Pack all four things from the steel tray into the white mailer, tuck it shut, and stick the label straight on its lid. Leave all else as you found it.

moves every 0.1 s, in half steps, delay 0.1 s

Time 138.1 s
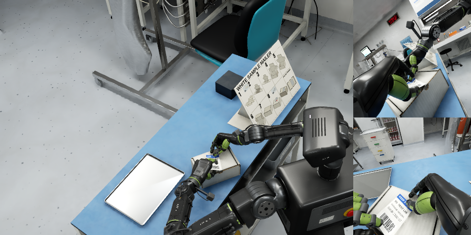C547 R503874538439571464448499585000t515537624i516559626m506544574r490540566l479539560e622831531 L504868515542572555474568431015t515475625i515432626m507456574r490460566l479461559e467823406

Rt493489502 L503500494508460517500
Ri498508501 L506500495508460517500
L506502495506460518500
Rt493489502 L506502495506460518500
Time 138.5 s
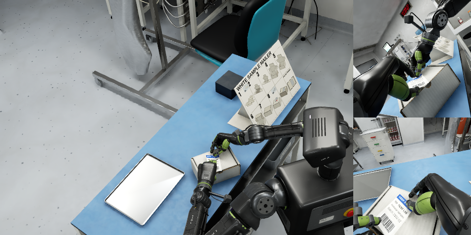C547 R503874538439571464448499585000t515537624i516559626m506544574r490540566l479539560e622831530 L504869514517573566485568429015t515475625i515432626m507456574r490460566l479461559e477834394

Rt493488502i498507501 L506502495505460516500
L506500497505464516500
L504500500505472514500
Rt493488502i498506502 L504500500503480508500e556536497
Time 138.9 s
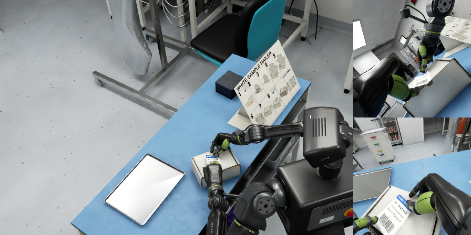C547 R503874538439571464448499585000t515536624i516560625m506544574r490540566l479539560e622831530 L503869513485570570498571429015t515475625i515432626m507456574r490460566l479461559e497850388

hold
Ri498505501
L500500502500500500500
hold
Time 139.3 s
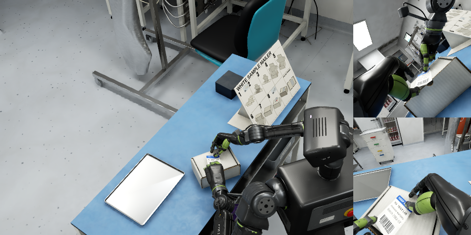C547 R503874538439571464448499585004t516533625i516559626m506544574r490540566l479539560e622831530 L503869513479569569501571430015t515475625i515432626m507456574r490460566l479461559e504855388

Rt492492500i498505501
R506516499i498504501 L502500500
R506510499t492493500
R508506497t492494500
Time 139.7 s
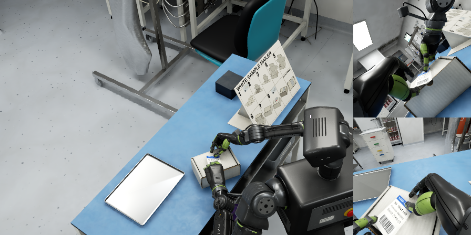C547 R503874538439571464448499585006t515531625i515560626m506544574r490540566l479539560e622830530 L503869513479569569501571430015t515475625i515432626m507456574r490460566l479461559e504855388

R510502497t493496500i499503500
R514500499t493497500i499502500
R518500498500500498500t494499500i499500500
R518502496i500497499
